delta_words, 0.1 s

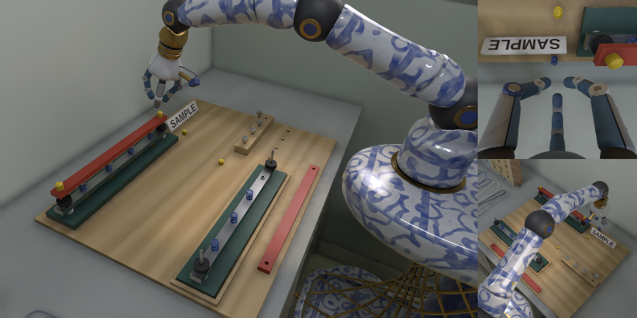R -198 463 867, -28 95 14, -81 -16 -56, 25, tips 0 -20 146, 17 10 147, -18 11 147. Base. Camera 564, 4 61 79, 100 -6 0

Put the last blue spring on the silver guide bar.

R left 7 down 22 away 10 tipaway 1 tipleft 1 close 1t500500500i499500499m500500500 B500500500
